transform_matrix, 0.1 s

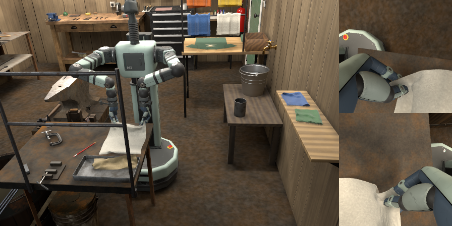R 434 -92 779, 63 36 -69, -55 -42 -72, 0, tips 12 36 105, 18 42 106, 4 42 105, -11 39 103. L 434 92 781, 64 -35 -68, 55 -41 73, 0, tips 13 -34 105, 19 -42 106, 3 -36 104, -10 -38 103. Base. Camera 2013 482 1724, -87 -12 -47, -11 99 -4
right matrix: 0.546 -0.550 0.632 0.434 -0.835 -0.416 0.359 -0.092 0.066 -0.724 -0.686 0.779; gripper: 0.000; thumb: 0.012 0.036 0.105; index: 0.018 0.042 0.106; middle: 0.004 0.042 0.105; ring: -0.011 0.039 0.103
left matrix: 0.537 0.546 0.643 0.434 0.840 -0.413 -0.351 0.092 0.074 0.729 -0.680 0.781; gripper: 0.000; thumb: 0.013 -0.034 0.105; index: 0.019 -0.042 0.106; middle: 0.003 -0.036 0.104; ring: -0.010 -0.038 0.103
base: 0.000 0.000 0.000

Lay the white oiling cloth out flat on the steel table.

right matrix: 0.542 -0.597 0.591 0.413 -0.839 -0.419 0.346 -0.093 0.041 -0.684 -0.729 0.764; thumb: 0.017 0.067 0.089; index: 0.016 0.025 0.098; middle: 0.005 0.033 0.100
left matrix: 0.534 0.600 0.596 0.412 0.844 -0.416 -0.337 0.092 0.046 0.683 -0.729 0.765; thumb: 0.017 -0.063 0.089; index: 0.015 -0.024 0.097; middle: 0.004 -0.031 0.101; ring: -0.010 -0.039 0.103
